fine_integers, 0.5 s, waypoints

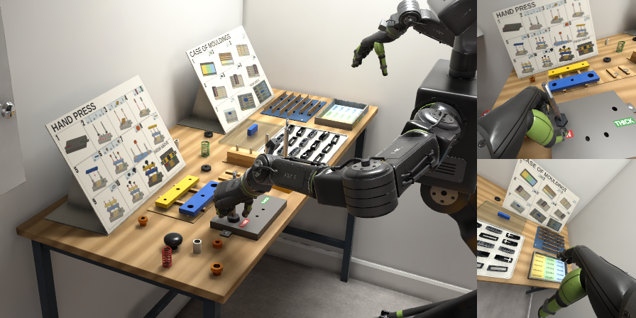R 340 -417 232, 1 0 -100, 94 -35 0, 96, tips 15 -12 123, 21 106 124, 4 106 125, -13 107 122, -28 104 102. L 460 328 49, 7 -38 -92, -99 -17 -1, 23, tips 15 -20 124, 15 -74 125, 6 -44 74, -10 -41 66, -21 -39 60. Base. Camera -113 1522 828, 39 -81 -43, -90 -44 2
34041,-41734,23241,25809,17878,84,9600,1495,-1203,12306,2111,10567,12423,396,10635,12532,-1254,10670,12162,-2814,10437,10222,45952,32836,4909,21874,-18410,4431,2342,1541,-2035,12414,1509,-7370,12538,616,-4384,7383,-978,-4064,6634,-2099,-3900,5968,0,0,0

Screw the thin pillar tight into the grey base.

34068,-41767,23221,25820,17885,86,9600,1492,-1200,12307,2112,10562,12425,393,10631,12533,-1256,10666,12164,-2816,10434,10224,45836,32809,3867,26979,-11796,5669,2351,1578,-1981,12400,1508,-7306,12525,598,-4420,7319,-980,-4065,6637,-2159,-3871,5977,0,2,0
